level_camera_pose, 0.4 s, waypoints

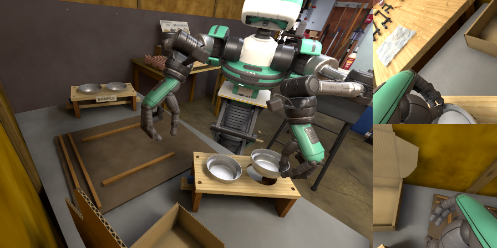R -23 271 374, 28 94 -22, -89 16 -42, 25, tips 15 27 124, 23 67 125, 7 66 125, -10 40 66, -21 39 60. L 305 335 338, -11 99 10, -50 -14 85, 0, tips 15 -39 124, 24 -51 126, 6 -52 124, -10 -43 56, -22 -42 51. Base. Camera 502, 6 53 84, 99 -11 0
R494568343528594478411516458025t500500500i500500500m500500500r500500500l500500500 L576584335489599510450486585000t500500500i500500500m500500500r500500500l500500500 B500500500

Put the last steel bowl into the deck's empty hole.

R494568344528594478411517458025i501501500r500500499 L576585335489599509450486585000t502483493i498508497m500506497r500501500
